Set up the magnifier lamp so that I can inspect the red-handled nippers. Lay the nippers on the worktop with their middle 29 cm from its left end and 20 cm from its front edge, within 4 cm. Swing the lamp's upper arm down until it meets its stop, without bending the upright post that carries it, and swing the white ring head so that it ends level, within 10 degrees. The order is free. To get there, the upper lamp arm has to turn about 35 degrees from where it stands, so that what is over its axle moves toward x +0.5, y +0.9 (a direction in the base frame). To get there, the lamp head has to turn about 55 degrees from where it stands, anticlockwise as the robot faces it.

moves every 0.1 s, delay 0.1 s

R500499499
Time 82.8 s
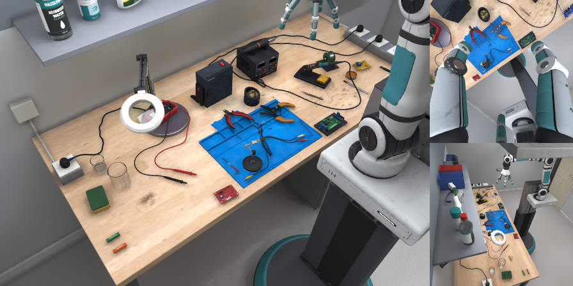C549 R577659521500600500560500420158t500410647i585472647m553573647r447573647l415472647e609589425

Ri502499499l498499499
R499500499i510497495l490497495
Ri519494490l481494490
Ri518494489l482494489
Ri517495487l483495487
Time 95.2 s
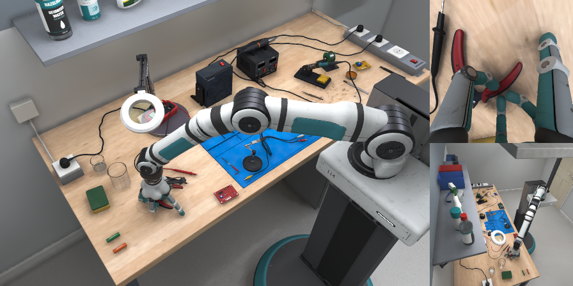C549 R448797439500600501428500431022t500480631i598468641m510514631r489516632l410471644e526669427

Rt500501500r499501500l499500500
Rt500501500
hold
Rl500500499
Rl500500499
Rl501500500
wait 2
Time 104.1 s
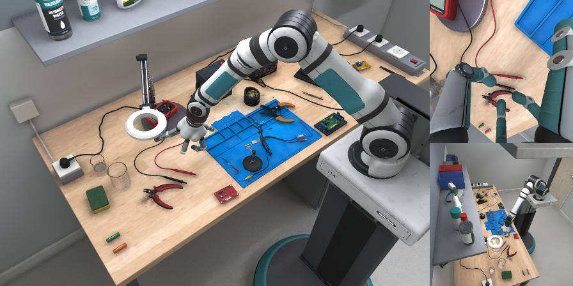C549 R475763482476596515532523408039t500472632i613464629m516523632r484522632l390466632e549624444

R533498493l489494484
R542488490t500498500m501501500r499502500l497500497
R540476489t500495502m503504502r497505502l503503504
R533467490t500492505m505506505r495506505l506503507
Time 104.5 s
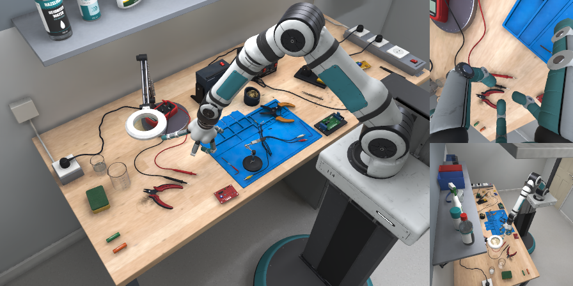C549 R486762479475596515531523408040t500472632i613464629m517523632r483523632l380459621e554618444

R527462492r496505504l505502505
R524461493500500499500m502503503
R520467494l499500499
R515475495l498500498
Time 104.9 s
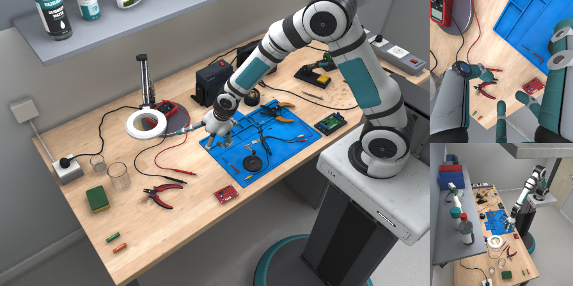C549 R498747475475595516531523408055t500464637i613464629m521528637r479529637l389464631e567605438

R508487498
hold
R500500500l498499498
hold
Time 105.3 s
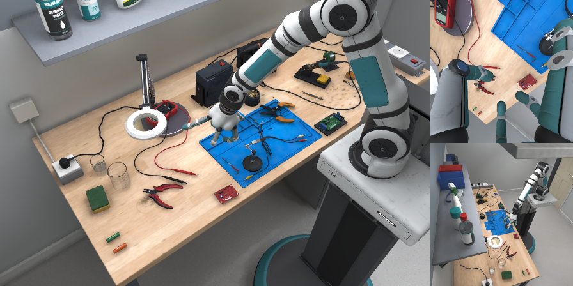C549 R502741474475596516531523408056t500464637i613464629m521529637r479529637l391465632e573600435

hold
Rl496499496
hold
hold
Rl497499498
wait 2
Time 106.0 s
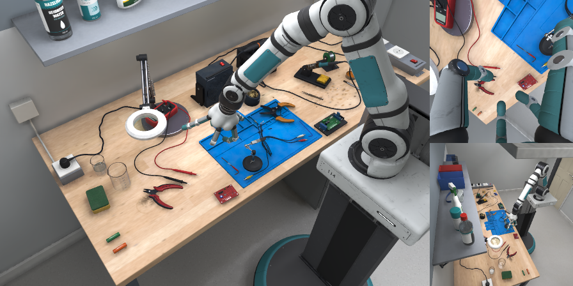C549 R502741474475596515531523408056t500464637i613464629m521529637r479529637l389464631e573601435

hold
hold
hold
hold
